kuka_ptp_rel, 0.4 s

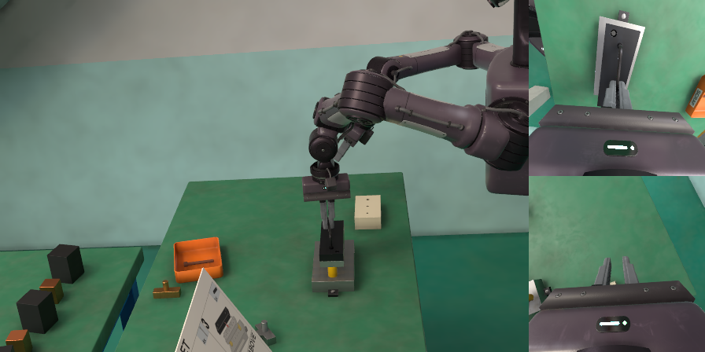R joints 83 59 -84 109 -68 -30 -44, 575 -250 155, 55 -3 -83, -5 -100 0, 21. L joints 117 22 -127 97 -61 20 94, 503 109 130, 1 0 -100, 93 36 1, 4. Torso joints 767. Base. Camera -62 1782 1053, 36 -84 -41, -93 -35 -9

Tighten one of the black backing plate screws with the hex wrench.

L: PTP_REL {A1 1.75, A2 0.67, A3 -0.86, A4 4.61, A5 1.65, A6 -0.95, A7 -11.67}
L: GRIP(0.0)
